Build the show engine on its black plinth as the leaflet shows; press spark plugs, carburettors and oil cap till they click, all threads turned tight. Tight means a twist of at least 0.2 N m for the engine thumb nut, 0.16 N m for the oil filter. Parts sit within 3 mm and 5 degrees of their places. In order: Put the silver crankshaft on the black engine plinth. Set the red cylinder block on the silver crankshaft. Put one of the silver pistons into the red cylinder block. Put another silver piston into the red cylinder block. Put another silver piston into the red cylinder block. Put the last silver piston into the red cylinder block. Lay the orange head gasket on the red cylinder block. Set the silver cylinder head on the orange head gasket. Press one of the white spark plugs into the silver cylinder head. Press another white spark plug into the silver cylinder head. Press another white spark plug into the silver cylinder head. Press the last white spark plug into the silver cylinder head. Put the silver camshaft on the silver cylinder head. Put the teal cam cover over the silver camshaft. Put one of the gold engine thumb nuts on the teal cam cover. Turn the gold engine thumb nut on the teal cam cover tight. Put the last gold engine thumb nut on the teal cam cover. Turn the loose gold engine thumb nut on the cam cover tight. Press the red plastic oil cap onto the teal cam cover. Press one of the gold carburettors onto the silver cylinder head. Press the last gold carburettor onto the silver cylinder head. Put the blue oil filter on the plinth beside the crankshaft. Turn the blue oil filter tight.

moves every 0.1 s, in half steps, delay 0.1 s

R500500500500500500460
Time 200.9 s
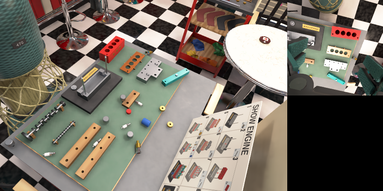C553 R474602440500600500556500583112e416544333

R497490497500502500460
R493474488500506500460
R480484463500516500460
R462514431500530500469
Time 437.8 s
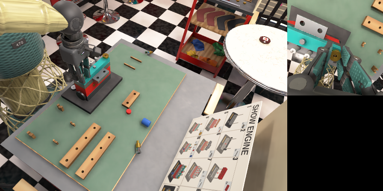C553 R456636373500600500442500419021e370532301

R502500499498616501500
R502500499497616499500
R502500499497616499500
R502500499498614501500
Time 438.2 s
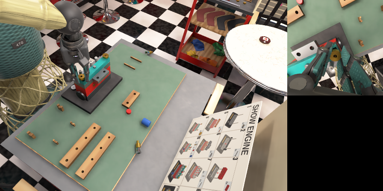C553 R456636373500600500400500491021e368519314

R502498499500614500500
R500498500497614499500
R502498499497592499500
R502498499498548501500
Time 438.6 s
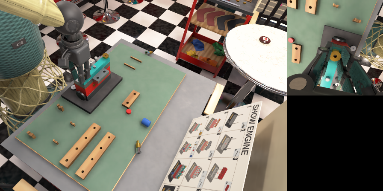C553 R456636373500600500426500568021e367507330

hold
hold
R502498499499498498510
R502498499499498498509
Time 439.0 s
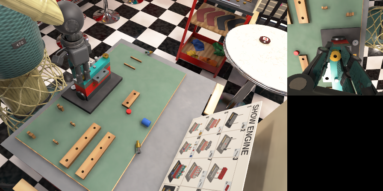C553 R456636373500600500435500576021e367506332

hold
R501500502498500501500
R499500503498494501500
R498498501500456500500
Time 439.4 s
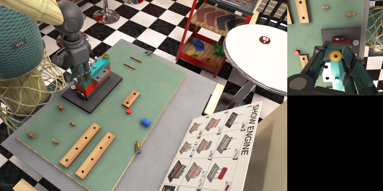C553 R456636373500600499435501576030e367506333

R500496500500412500500
R501498497501392502500
R502500499501388502500
R501500502500386500500
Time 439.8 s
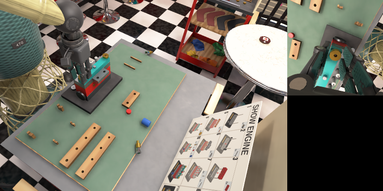C553 R456635372500600499402500522030e368517316

R498500501500386500500
R497502499500386500500
R500502500500386500500
R501500502501388502500
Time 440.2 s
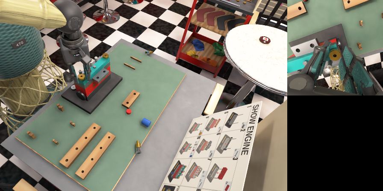C553 R456635372501600499420500441030e370530302

R501500502499390503500
R500500500500392500500
R500500500500392500500
R500500500500390500500e511556465
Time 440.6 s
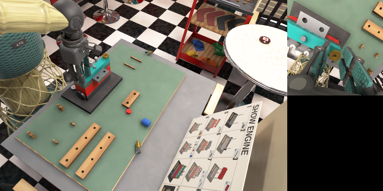C553 R456635373500600499489499401030e372542294

R501502502501390502500
R500502500501392502500
R500500500500392500500
R499500503500392500500
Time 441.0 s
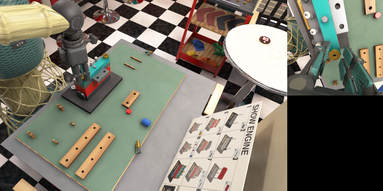C553 R456635372500600500565500424030e374552288

R501500502500392500500
R502502499498392501500e512546482
R500500500498394501500
R500502500501396502500
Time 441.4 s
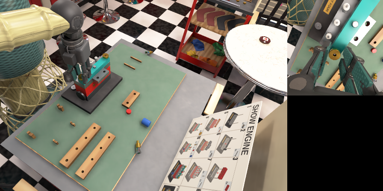C553 R456635373501600499600499495030e376562284

R499502503501396502500
R501506502500404500470
R500504500500440500500
hold
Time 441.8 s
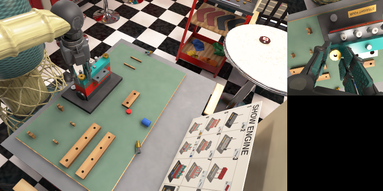C553 R456636373500600500578500562022e377568281

hold
R502500499498508501500
R502500499498546501500e500488504
R502500499499586498500
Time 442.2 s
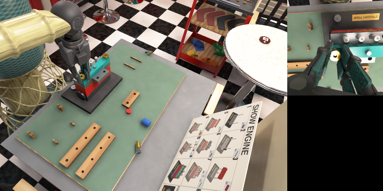C553 R456636373500600499579500561021e377567282

R502500499499606498500
R501500497499610498500
R502500499499610498500e491462515
R502500499499610498500
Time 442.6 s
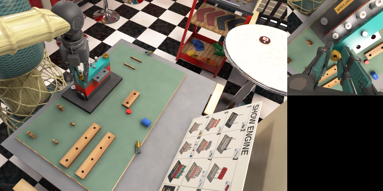C553 R456636373500600500599500489021e375559285

R502500499499610498500
R502500499499610498500
R502500499499610498500
R502500499499610498500e492456523
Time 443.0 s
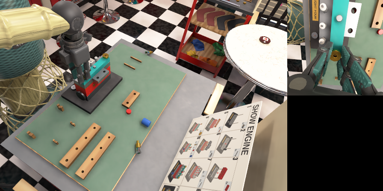C553 R456636373500600500561500421021e373550289

R502500499497610499500
R502500499498608501500
R502500499500610500500
R502500499499612498500
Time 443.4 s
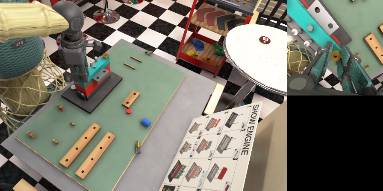C553 R456636373500600500485500401021e372540295

R502500499497612499500
R502500499497614499500e491444545
R502500499498616501500
R502500499500618500500
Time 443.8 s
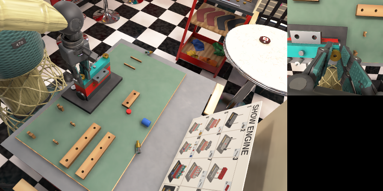C553 R456636373500600500417500444021e370528304

R502500499499618498500
R502498499497590499500
R502498499498544501500
hold
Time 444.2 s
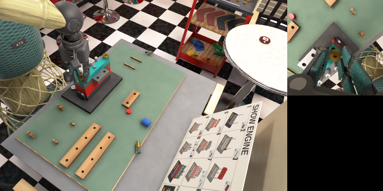C553 R456636373500600499401500512023e369519314

hold
R502498499499538498500
R502498499499570498500
R502498499497554499500
